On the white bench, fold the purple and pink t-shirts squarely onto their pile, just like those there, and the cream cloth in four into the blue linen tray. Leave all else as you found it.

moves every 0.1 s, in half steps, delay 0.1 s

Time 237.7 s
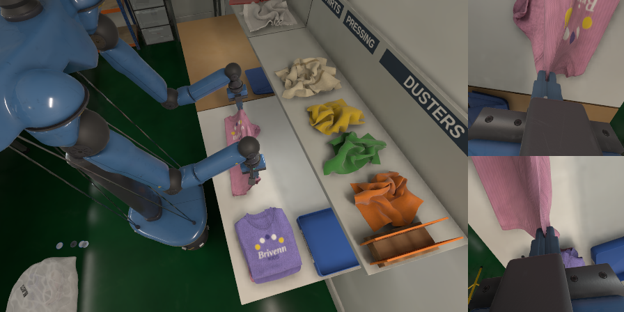C559 R513720355514599501598486514004e431693338 L499724456513599501402513487003e415690443

R465474493500500490500 L472476495500500490500
R464476495501500488500 L470476497502500490500
R464480495503500488500 L470476497502500490500
R463480493503500488500 L470478495502500490500
R461482492500500490500 L468480494500500490500
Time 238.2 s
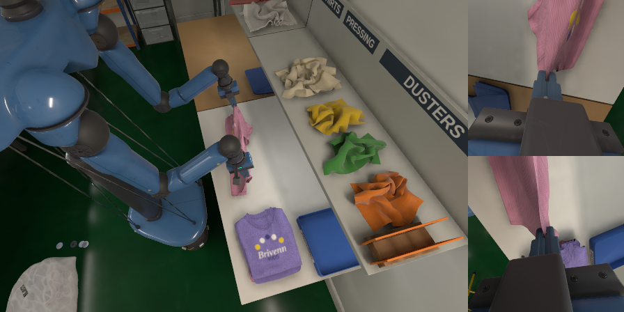C559 R502712354526596503595474514004e419696335 L490716455524597503404524487003e406694441

R461486492500500492500 L467480494500500490500
R463488493501500494500 L468480496502500492500
R466490496501500494500 L472484497501500494500
R474494496 L478488497501500494500
R482496498500500498500 L484492498
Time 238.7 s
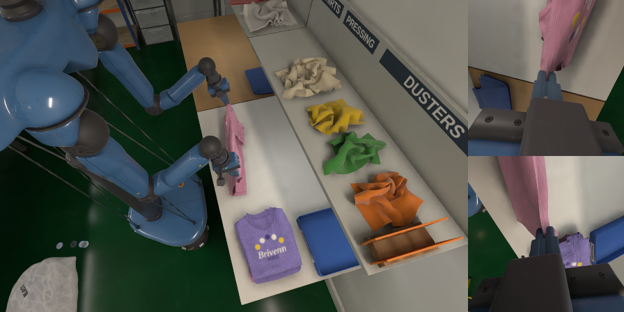C559 R492708352534594504593466514004e407697332 L481710454532595504406532488003e396696439

R490498498
R498500500 L498500500
hold
hold
L500498500
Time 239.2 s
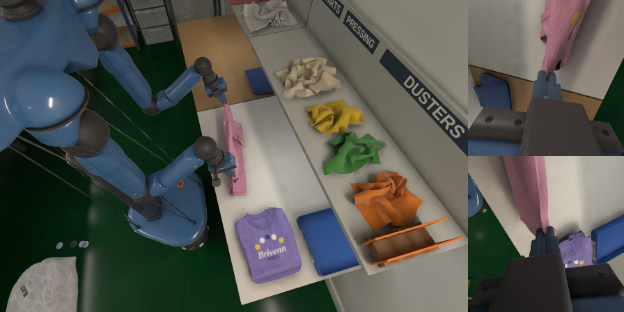C559 R489708352534594505593465514004e405697332 L479710454533594504406533488003e393696439

hold
hold
hold
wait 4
R506504501 L506504501
R512510501499500504500 L514512501499500504500
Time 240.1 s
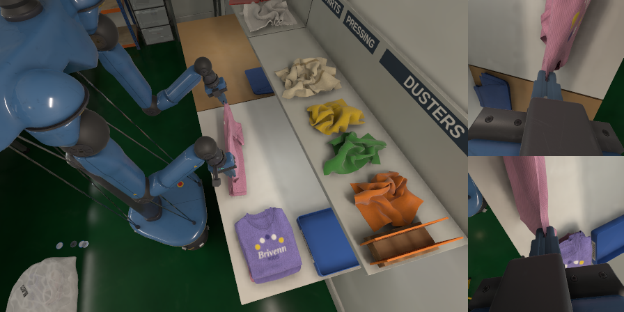C559 R489708352534594505593465514004e405697332 L479709454533594504406533488003e393696439

R520516503498500508500 L522518503499500506500
R526520504498500508500 L526522504498500508500
R528524505498500508500 L526524504498500510500
R526524504500500510500 L526522504500500508500
R526524504500500510500 L522522503500500508500
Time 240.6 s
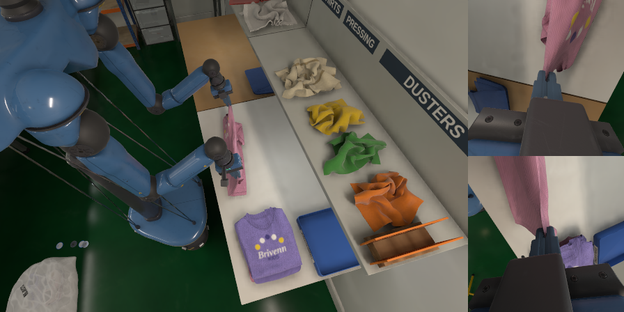C559 R495713353528596503595471514004e411697333 L485715455527596503405527487003e400695440

R526526504498502510500 L520522503498500508500
R526526504498502510500 L522522503498500508500
R526526504500500508500 L522522503498500508500
R526526504500500508500 L522522503500500508500
R526526504498500510500 L520524503500500508500
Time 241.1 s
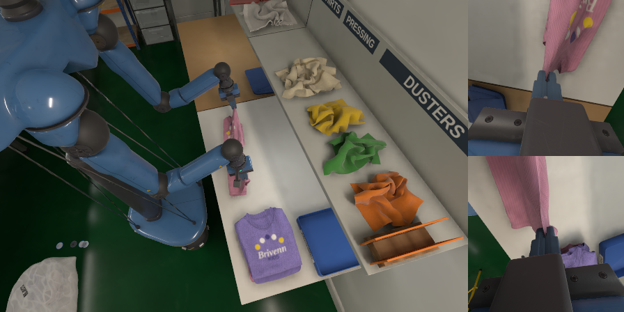C559 R501720354519598502597480514004e420695335 L491721455519598502403519487003e407693441

R526524504498500510500 L520524503498500508500
R524526504500500510500 L520524503498500510500
R524526504500500510500 L520522503500500510500
R526526504498500510500 L520522503500500508500
R526526504498500510500 L520522503498500508500
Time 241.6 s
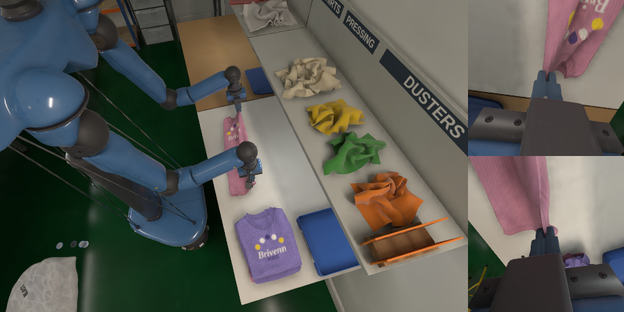C559 R509728355509600501599491514004e430693337 L497728456509600501401510487003e416690443

R524526504500500510500 L520522503498500510500
R524526504500500510500 L520524503498500510500
R526524504498500510500 L520524503500500510500
R526524504498500510500 L520524503500500510500
R526524504500500510500 L518524502498500510500
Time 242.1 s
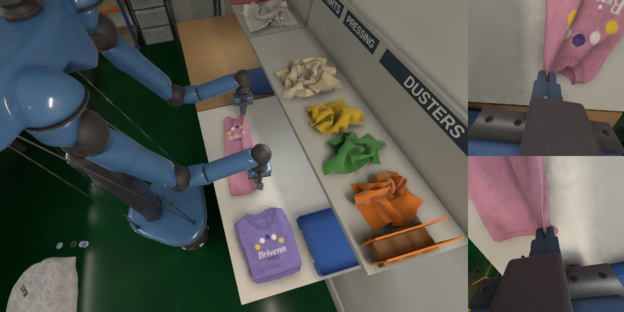C559 R517736356499600499599501514004e440689339 L503735457500600500401500487003e425686444

R524526504499500512500 L518526502498500510500
R526526504499500512500 L519526505499500512500
R526526504498500510500 L520526503499500512500
R524524504498500510500 L520526503498500510500
R522522503498500510500 L518524502498500508500
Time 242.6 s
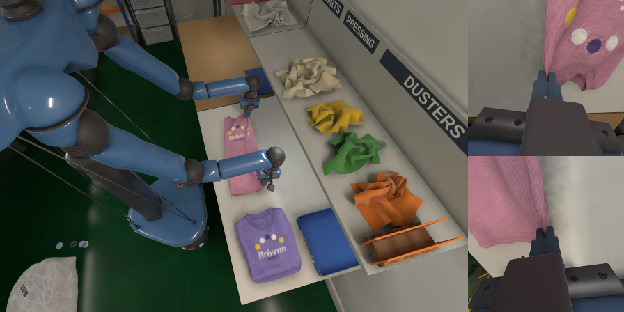C559 R524743357488599498598513514004e453681342 L508743458489599498401489487003e436678446

R520520503500500508500 L516520504500500506500
R514516501 L514516503500500506500
R508512500500500502500 L510510500499500504500
R504506501
L500500500
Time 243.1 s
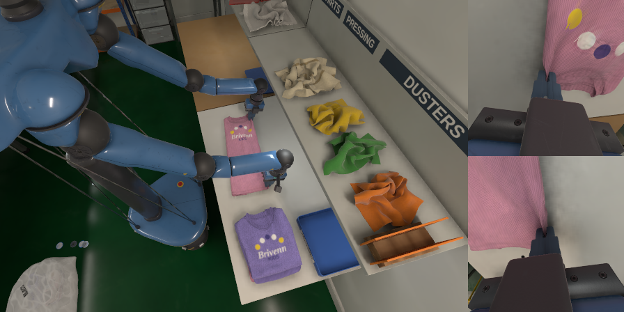C559 R529749358481598497597519514004e463673343 L513748458483598497402482487003e447668447

hold
R498500500500500502500
hold
hold
R500500500500500500516 L500500500500500502516
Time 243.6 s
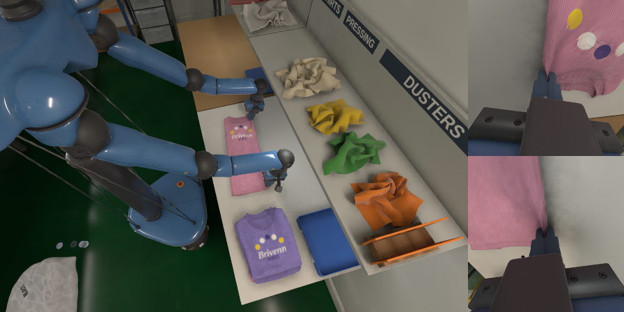C559 R529749358480598497597520514004e464672344 L513748458483598497402483487003e447668448

hold
hold
hold
hold
hold
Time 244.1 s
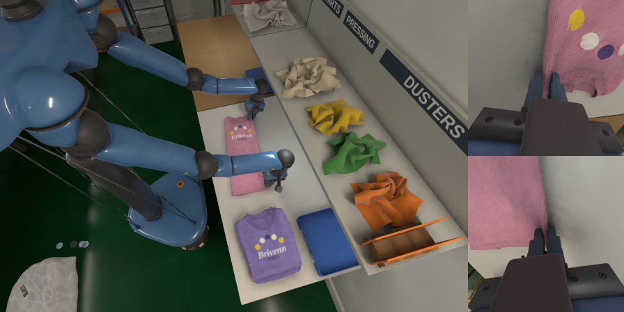C559 R529749358480598497597520514016e464672344 L513748458482598497402482487019e448667448

hold
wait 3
L498498500
hold
hold
hold
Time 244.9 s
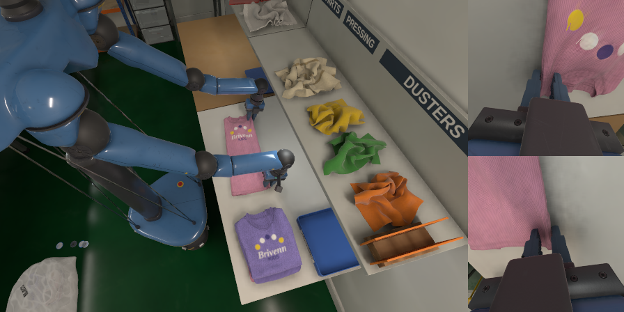C559 R529749358480598497597520514020e464672344 L513748458482598497402482487019e448667448

R504474501 L504474501
R510452502 L508452502500498498503
R505448505500504498500 L503452503502490499503
R494454509499506496504 L493464502503480497504
R477464519500508494500 L486474507503472495500
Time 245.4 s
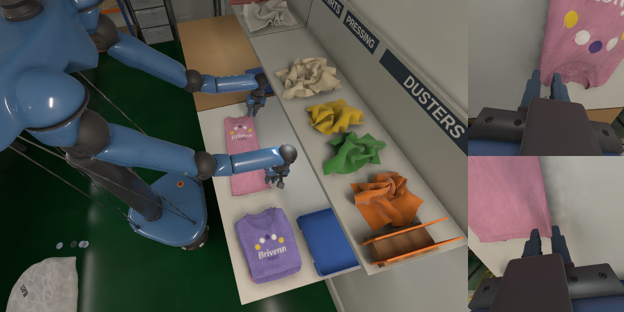C559 R530741358481598497597519513020e463673344 L514741459483599497403483484019e446669447

R461470532500512492506 L475484510505468495506
R451476541500512492500 L466488512505466495500
R444480550500510492500 L462492513503466495500
R441486553500510492500 L463494516503466495500
R443490554500512494504 L467494517505466495505
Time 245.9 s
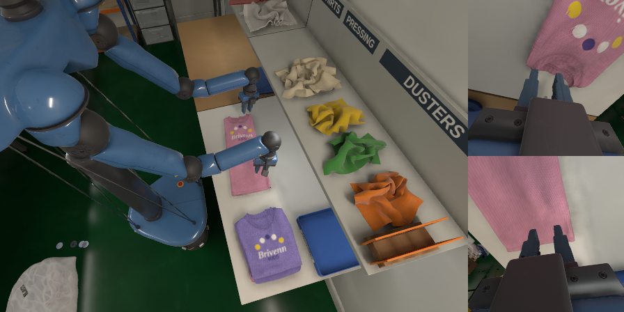C559 R518732369490599499599510502026e450683346 L506736462490599497413490452025e435679447

R450494553500512494500 L472496514505466495500
R456496551501510494500 L476498513505466497500
R460498546501510496500 L481498512502466499500
R463500542500510498503 L485498511502466499500
R465500543502510500500 L487498509502466499500
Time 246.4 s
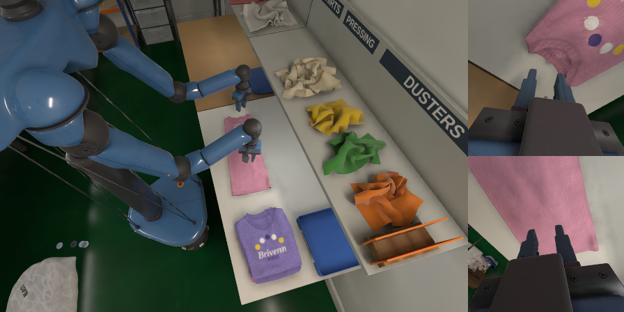C559 R506731382495600499600505493030e439688349 L499735466494600499431495428030e426685448

R467500543502510500500 L487498509500464500503
R467500543502510499500 L485500509500464500500
R467500543502510499500 L485498509502466500504
R467500543502510499500 L487498509502466500500
R467500543502510499503 L487498509500466500505
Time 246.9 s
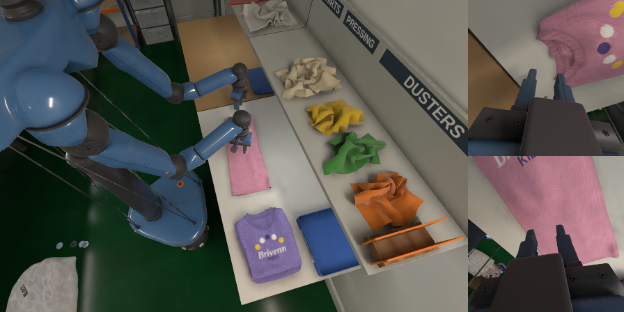C559 R496731396497600501598503482033e434689351 L495734469496600498462497408030e422687448

R467500543502510500500 L487498509500466500500
R467500543502510500505 L489498510502466499507
R469500544502510499500 L489500510502464499500
R469500544500510498500 L490498508502464500500
R470500544500510498500 L490498508500466500500
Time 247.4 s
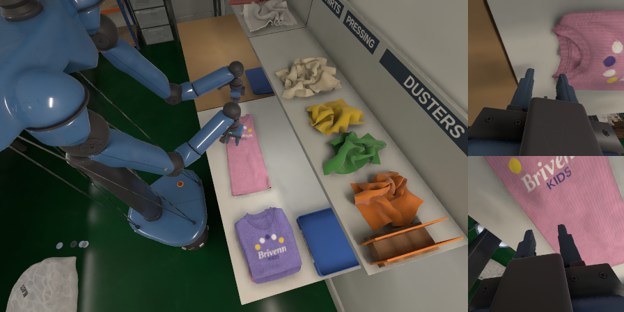C559 R487731408498600503596503472038e430690355 L492734471497600498495498400037e419688449

R470500544502510499500 L490500508500466500500
R471502542502510500500 L490500508502466500500
R473502543502510500503 L492498508502466499503
R473500543502510499500 L492498506502466499500
R473500543502510499504 L492498506500466500504
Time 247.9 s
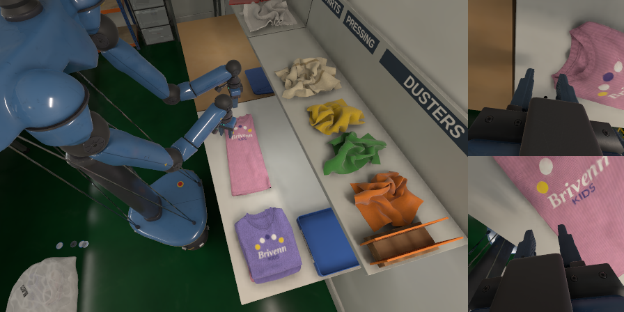C559 R480732421499600504593502463038e428689359 L490734473498600499529499404037e417689449

R475500543502510499500 L492498506500464500500
R477502544502510499500 L493500504502464500500
R477504544500510498500 L495500505502466500500
R477502544500510498503 L495500505500466498503
R479502544502510499500 L495498505500466498500
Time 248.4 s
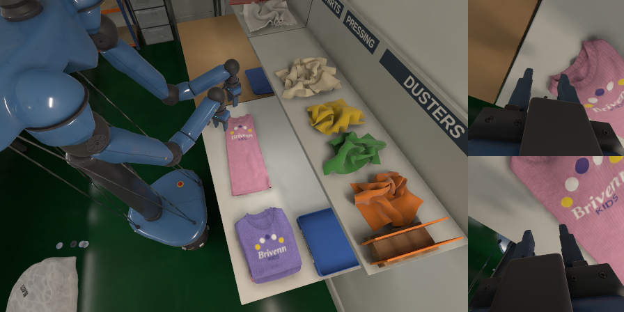C559 R473733433502600505589501454045e427687365 L488734475499600499559500419044e415690449

R479502542502510500500 L497498503502466500500
R482502541502510500500 L499498504502468500500
R485502535502508499500 L500500502502472500500
R489502528502506499500 L500500502500478500500
R493502519500506500500 L498500501500486498500
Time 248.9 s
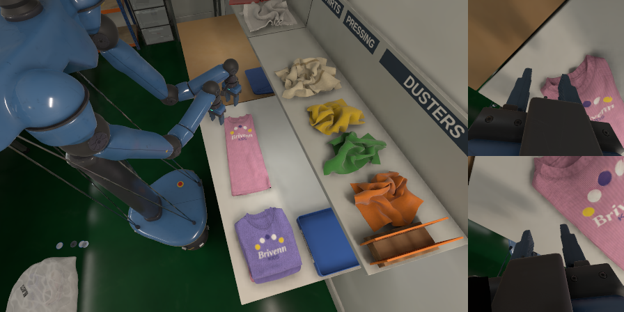C559 R468733444503600506584501446045e426684371 L488734476499600500580501440044e414690449

R496500509 L498498501500492498500
L500498500
hold
hold
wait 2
B500501498
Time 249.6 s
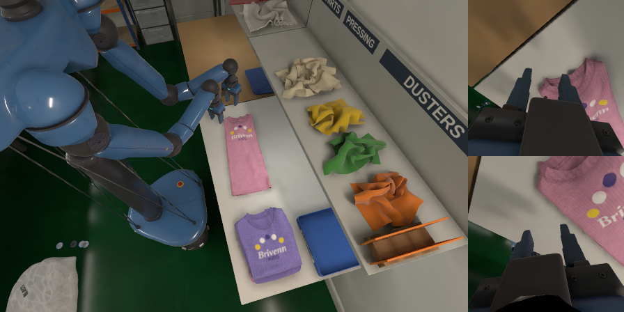C559 R468734446503600506583501444045e427683373 L487734476500600500583500445044e414690449

B499504490
B498509479
B498513469
B497518460
B496522451
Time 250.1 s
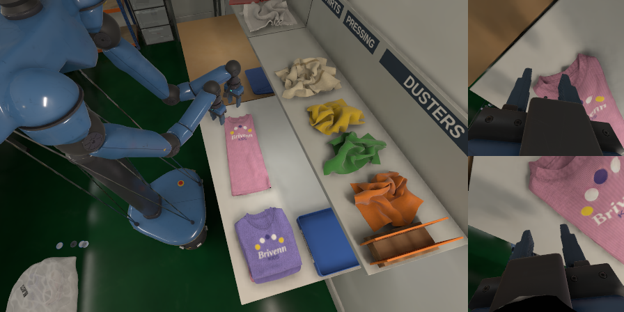C559 R470734443503600506580501440045e425683373 L492733472500600500580500440044e417690450

R500500502 B496525442
B496527435
B495530430
B495531427
B495533424
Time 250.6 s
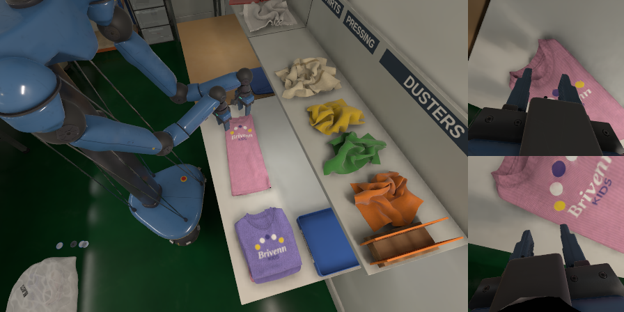C559 R477734434504600505566501425045e417683375 L504733459500600500566500425044e427690452

B495533423
B495533423
B495532426
B495530430
B496528435
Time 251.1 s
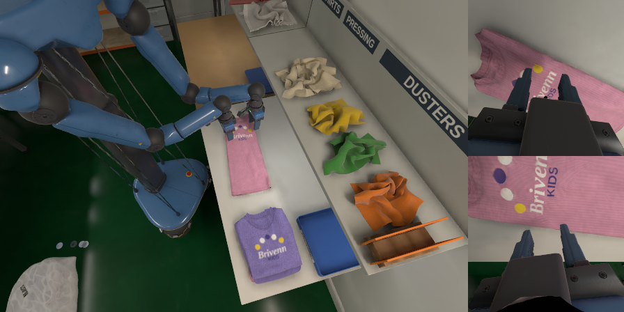C559 R483734418506600503539501408045e409683380 L517733432500600500539500408044e441690450

B496525441
B496522449
B497518457
B497514467
B498509477
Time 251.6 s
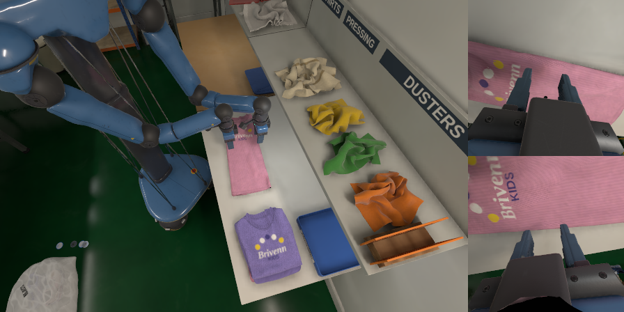C559 R485734406506600502518501402045e404683385 L521734413500600500518500402044e450690447

B499505488
hold
hold
hold
R498510500 L498510501
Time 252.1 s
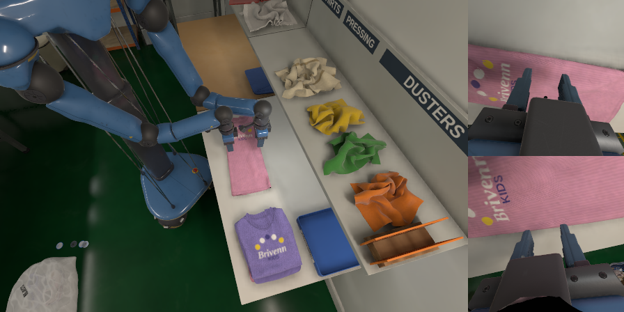C559 R485734403506600502514501401045e403683386 L521734409500600500514500401044e452690446

R498522500500498500500 L496522501500498500500
R498536500 L494536500
R498544500500498500500 L494544500500498500500
R498544500500496498500 L493544502
R498538501 L494540500500498498500
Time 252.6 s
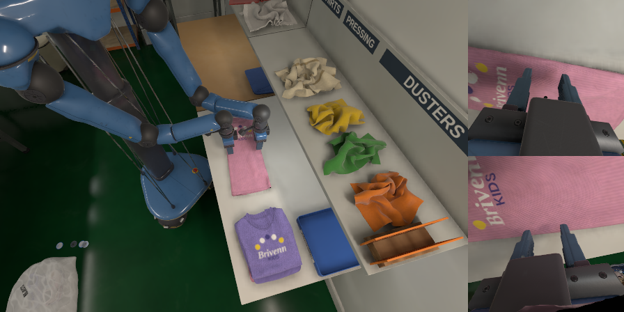C559 R484741403506600502515501401045e403684386 L520741409500600500515500401044e450691446

R498530501 L496530501
R498520500 L496520501498498500500
R498510500500498500500 L498510501
L500504502500500500500
L500500500
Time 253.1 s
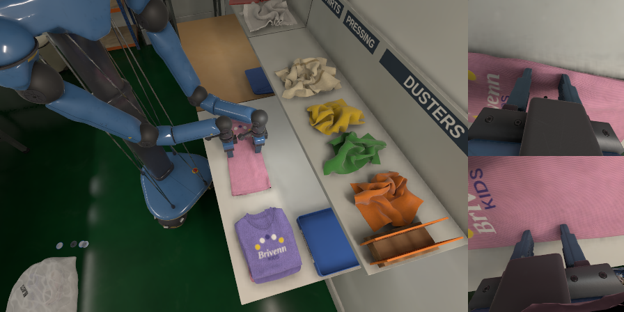C559 R484748403507600502517501401045e402684386 L519748409500600500517500401044e448692447

hold
hold
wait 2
R500502500 L500500500
L500502500
R500502500 L500504500
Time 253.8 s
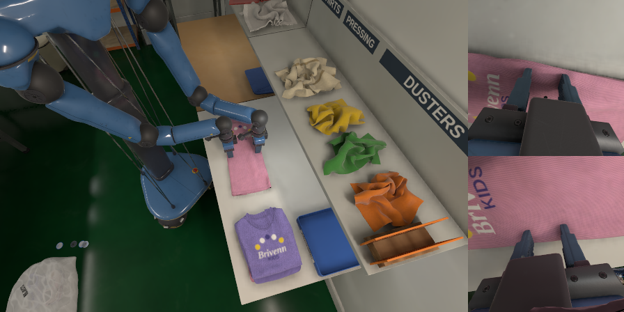C559 R484749403507600502517501401045e402684386 L519749409500600500517500401044e448692447

R500504500
L500502500
R500502500500500500494 L500502500500500500494
R500502500
R500504500 L500502500
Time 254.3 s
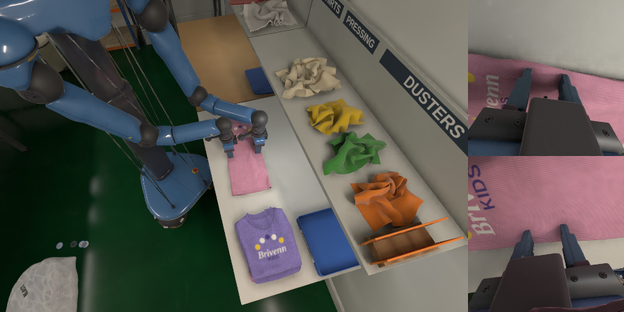C559 R484750403507600502517501401045e402684386 L519749409500600500517500401044e448692447

hold
R500502500 L500504500
R500504500
R500504500500500500494 L500502500500500500495
R500506500
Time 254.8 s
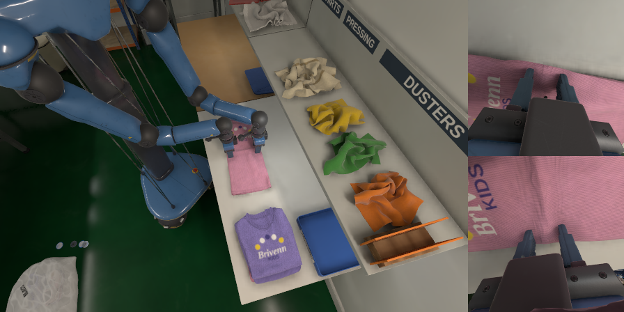C559 R484750403507600502517501401034e402684386 L519750409500600500517500401034e448692447

L500504500
hold
R500506500500500500494 L500504500500500500493
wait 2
L500506500
R500508500500500502494 L500506500500500500495
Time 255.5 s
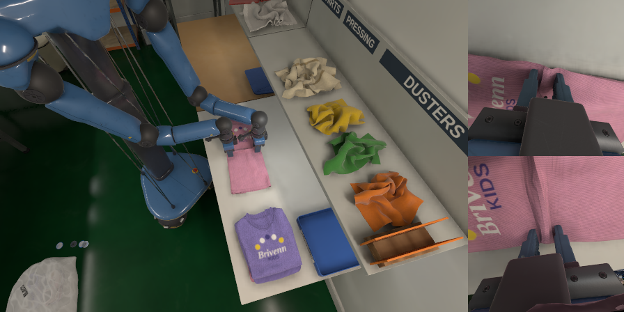C559 R484750403507600502517500401028e402684386 L519750409500600500517500401027e448692447

hold
R498506500500500500494 L500504500500500500493
hold
R500506500502500500494 L500506500500500500494
hold
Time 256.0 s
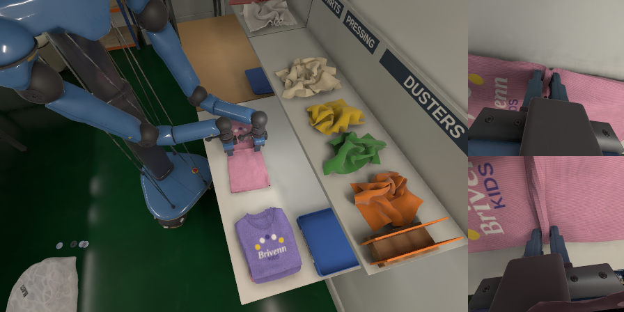C559 R484750403507600501517500401017e402684386 L519750409501600500517500401016e448692447

R498508500500500502494 L500504502500500502494
R498508500500500502494 L500504502500500502494
hold
R498506500 L500506500
hold
